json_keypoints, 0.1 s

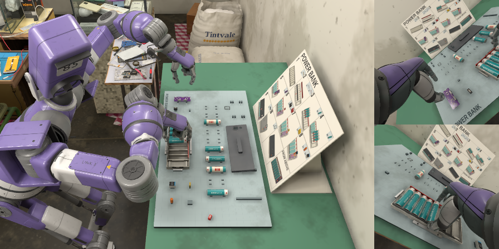R 465 7 44, 4 1 -100, 100 0 4, 40, tips 15 10 124, 15 85 125, 6 45 63, -10 43 56. L 487 252 111, 0 0 -100, -98 17 0, 23, tips 15 -20 125, 15 -73 126, 6 -44 74, -10 -40 67. Base. Camera 509 -857 911, -1 73 -68, 100 0 -1
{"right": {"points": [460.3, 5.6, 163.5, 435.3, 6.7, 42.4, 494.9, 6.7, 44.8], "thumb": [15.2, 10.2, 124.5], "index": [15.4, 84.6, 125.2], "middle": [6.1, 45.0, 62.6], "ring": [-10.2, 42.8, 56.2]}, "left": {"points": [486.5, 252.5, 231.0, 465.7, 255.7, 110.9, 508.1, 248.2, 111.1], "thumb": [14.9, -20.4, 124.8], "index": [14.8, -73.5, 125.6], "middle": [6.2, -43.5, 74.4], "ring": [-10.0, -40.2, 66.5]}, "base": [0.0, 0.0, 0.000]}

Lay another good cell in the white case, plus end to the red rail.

{"right": {"points": [465.8, 5.6, 161.6, 443.0, 6.7, 41.6, 487.8, 6.7, 41.5], "thumb": [15.2, 21.2, 123.5], "index": [15.4, 72.6, 124.2], "ring": [-10.1, 42.1, 56.5]}, "left": {"points": [486.2, 252.5, 231.1, 465.3, 255.8, 111.0, 508.0, 248.2, 111.2], "thumb": [14.7, -20.5, 124.8], "index": [14.4, -73.3, 125.0], "middle": [6.1, -43.6, 74.6], "ring": [-9.7, -40.2, 66.2]}, "base": [0.0, 0.2, 0.000]}
